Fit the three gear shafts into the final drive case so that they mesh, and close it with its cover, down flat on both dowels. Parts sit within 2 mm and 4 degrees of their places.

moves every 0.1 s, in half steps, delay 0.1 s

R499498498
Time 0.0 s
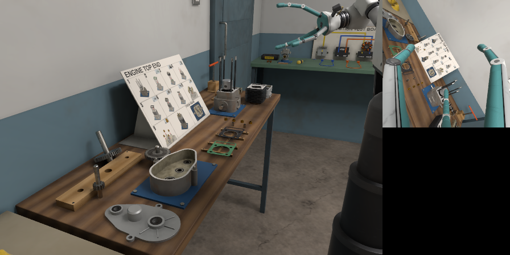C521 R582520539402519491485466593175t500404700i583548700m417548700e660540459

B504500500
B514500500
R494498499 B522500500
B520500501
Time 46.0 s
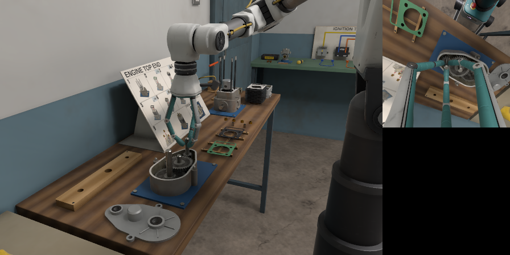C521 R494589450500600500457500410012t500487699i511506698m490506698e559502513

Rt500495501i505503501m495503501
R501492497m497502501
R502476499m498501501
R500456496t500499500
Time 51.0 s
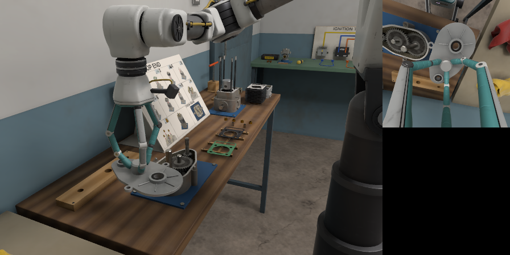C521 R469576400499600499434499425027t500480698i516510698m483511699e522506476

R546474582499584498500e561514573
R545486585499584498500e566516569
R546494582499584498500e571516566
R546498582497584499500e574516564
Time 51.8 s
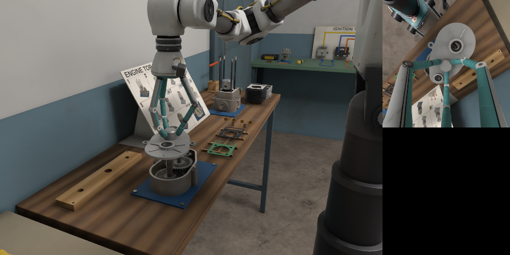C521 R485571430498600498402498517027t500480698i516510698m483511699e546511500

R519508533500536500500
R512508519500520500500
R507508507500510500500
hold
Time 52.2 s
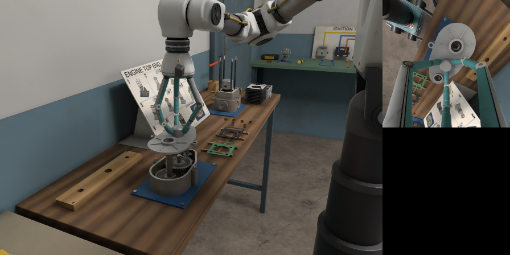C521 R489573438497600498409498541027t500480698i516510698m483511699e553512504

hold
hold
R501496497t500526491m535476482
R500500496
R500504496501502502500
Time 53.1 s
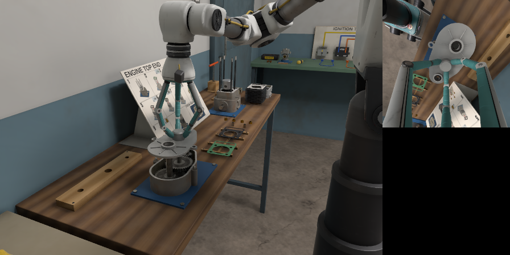C521 R489576438497600499410497544027t500480698i516510698m482510699e554514504

R501508497
R501508497
R501508497
R501508497
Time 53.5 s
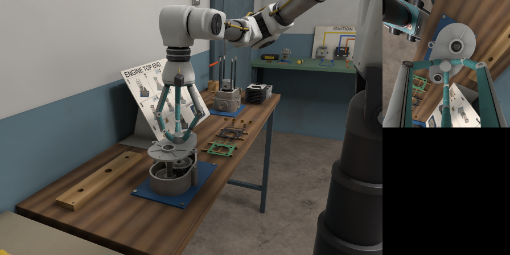C521 R489578438497600499410497544027t500480698i516510698m482510699e555514503

R502508499
R503508498
R502510496
R501510497
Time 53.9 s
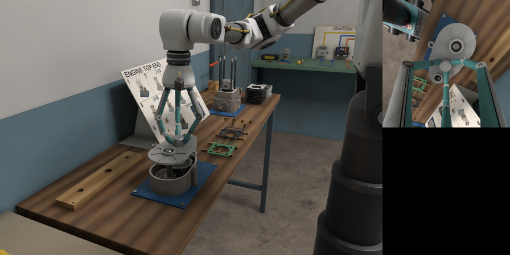C521 R489581438497600499410497544027t500480698i516510698m482510699e555515503

R501510497t500526491m536477481
R501508497
R502508496
R502508496
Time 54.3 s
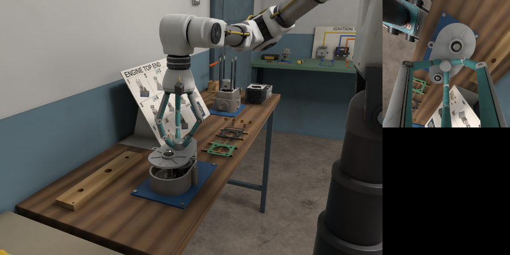C521 R488583438497600499410497544027t500480698i516510698m482510698e556516503

R501508497
R501508497
R501508497
R501508497
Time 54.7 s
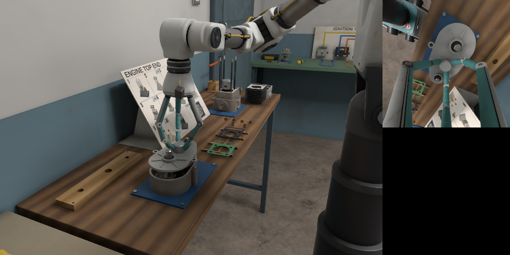C521 R489585438497600499410497544027t500480698i516510698m482510698e556517502

R501508497
R501510497
R502510496
R503510498
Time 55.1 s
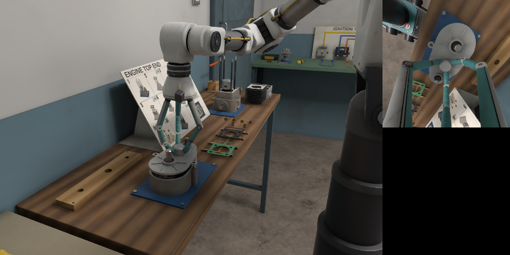C521 R488588438496600499410497544027t500480698i516510698m482510698e556518502

R503508498
R501508497
R501510497
R501508497
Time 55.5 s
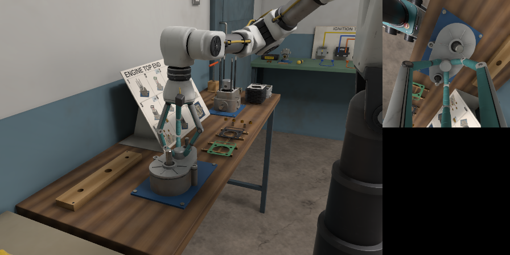C521 R489590438497600499410497544027t500480698i516510698m482511698e557519502

R501504497
hold
Rt499525492
hold
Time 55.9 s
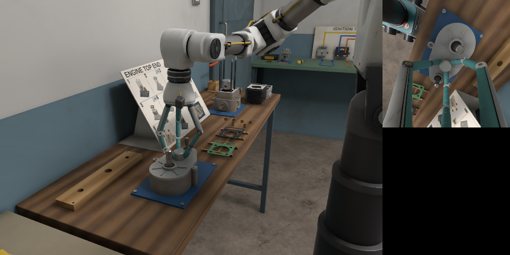C521 R488591438496600499410497544027t500480698i516510698m482511698e557519501

hold
R502500496502500499500t500513496i482490493m519488493
R502498496t500501500i500500501m500500501
Rt500499500i501500500m499500500
Rt500499500i501501500m499500500
Rt500498499i501501499m499500499
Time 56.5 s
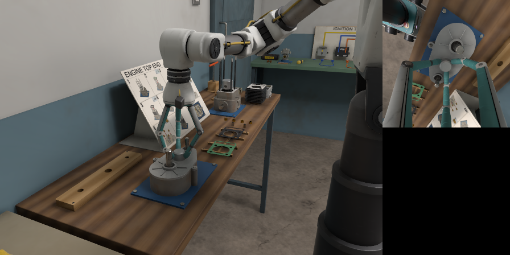C521 R489591438497600499410498544031t500478698i518511699m480512699e557519501

Rt500497500i502501500m499501500
Rt500493501i507504500m495503500
Rm495503500
Ri505502501
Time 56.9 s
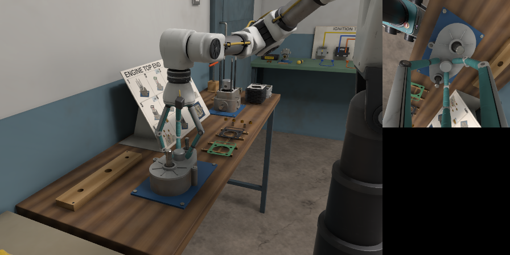C521 R489591437497600499410498544042t500472699i522514699m477514699e557519501

R502494499
R502480499i501500500
R499460498i501500500m499500501
R499434498e489472516
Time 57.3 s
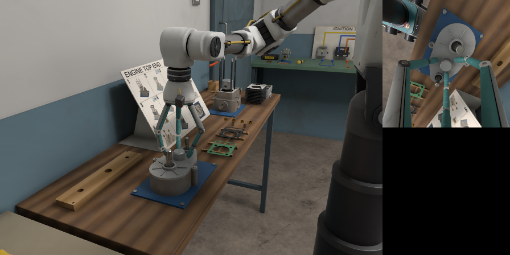C521 R489589438497600499410498544047t500471699i526515699m474515699e557519501

R501416497499500503500t500499500e489464519
R502406499500500512500
R502410496502500522500
R503424498503500531500
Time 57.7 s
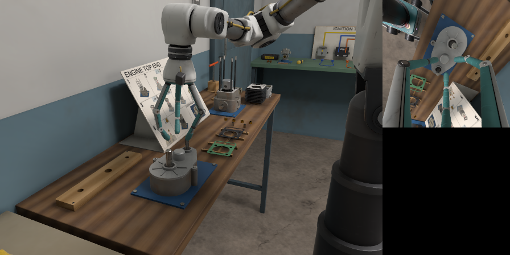C521 R488575438492600499410493544048t500470699i526515700m473516700e555514504

R502436496502500537500
R502448496502500537500
R502454496501500535500
R501458497503498531500
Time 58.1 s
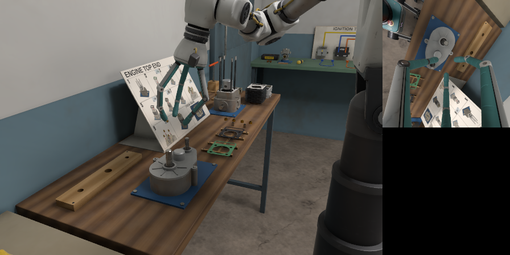C521 R487563438471596501414473544048t500470699i526515700m473516700e560512508

R501464497503498527500
R501472497501500521500e530512507
R501480497501500516500e529524498
Re523522495
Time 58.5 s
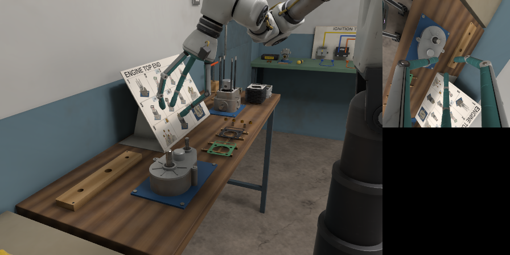C521 R486557438456590501419460543048t500470699i526515700m473516700e566513510

R501492497
R501496497501500502500
hold
hold
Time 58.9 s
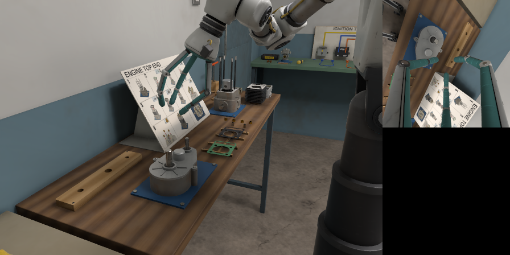C521 R486556438453588502420457542048t500470699i526515700m473516700e568516509

hold
hold
hold
hold
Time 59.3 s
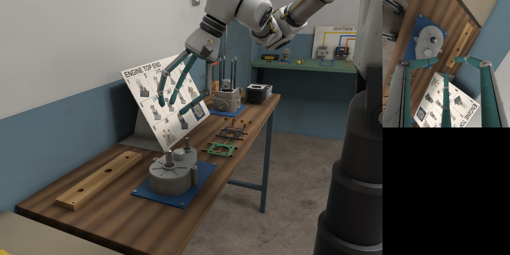C521 R486556438453588502420457542048t500470699i526515700m473516700e568516509

hold
hold
hold
hold
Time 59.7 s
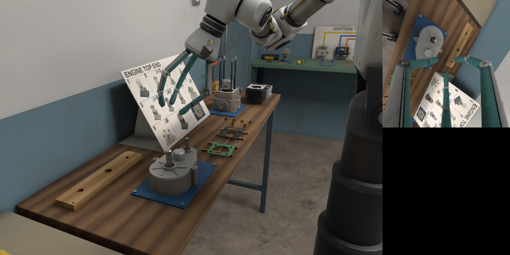C521 R486556438453588502420457542048t500470699i526515700m473516700e568516509

done
